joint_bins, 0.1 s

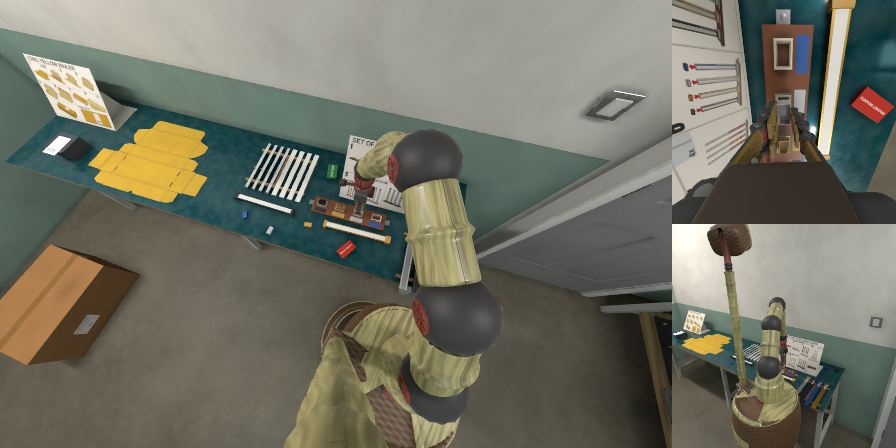R joints -40 34 31 84 -1 31 114, 490 385 818, 0 -1 -100, -96 -29 1, 19. Torso joints 256. Base. Head 31 66. Camera 29 228 1723, 34 21 -92, 52 -85 0

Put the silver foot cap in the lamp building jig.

128 128 128 128 129 127 129 19 128 128 128 128 128 128
